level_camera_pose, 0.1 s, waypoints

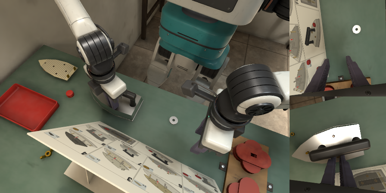R -89 526 288, 3 100 2, 70 -1 -71, 10. L 167 466 142, -1 100 0, 40 0 92, 46. Base. Camera 580, 3 86 52, 100 -4 0
R478632322503600502570499429010 L542616285499600500540500592046 B500500500

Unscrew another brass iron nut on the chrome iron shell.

R479632321500600504599500488007 L542616285500600500541500591046
